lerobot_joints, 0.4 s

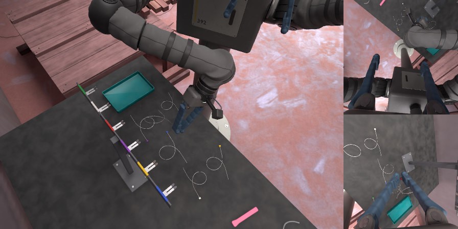R joints 105 4 -103 106 -144 118 8, 500 20 215, 48 -26 -84, 66 -53 54, 5. L joints 136 35 -80 104 -100 147 -157, 313 133 549, 0 0 -100, 0 -100 0, 124. Camera 839 131 931, -46 -19 -87, -39 92 1
{"right_j1.pos": 105.1, "right_j2.pos": 4.4, "right_j3.pos": -103.0, "right_j4.pos": 105.9, "right_j5.pos": -143.8, "right_j6.pos": 117.5, "right_j7.pos": 8.3, "right_grip.pos": 4, "left_j1.pos": 136.5, "left_j2.pos": 35.2, "left_j3.pos": -79.6, "left_j4.pos": 103.7, "left_j5.pos": -99.9, "left_j6.pos": 147.0, "left_j7.pos": -156.7, "left_grip.pos": 100}

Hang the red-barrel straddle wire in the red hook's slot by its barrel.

{"right_j1.pos": 110.4, "right_j2.pos": 5.4, "right_j3.pos": -106.7, "right_j4.pos": 110.1, "right_j5.pos": -145.9, "right_j6.pos": 118.7, "right_j7.pos": 30.1, "right_grip.pos": 0, "left_j1.pos": 136.5, "left_j2.pos": 35.2, "left_j3.pos": -79.6, "left_j4.pos": 103.7, "left_j5.pos": -99.9, "left_j6.pos": 147.0, "left_j7.pos": -156.7, "left_grip.pos": 100}
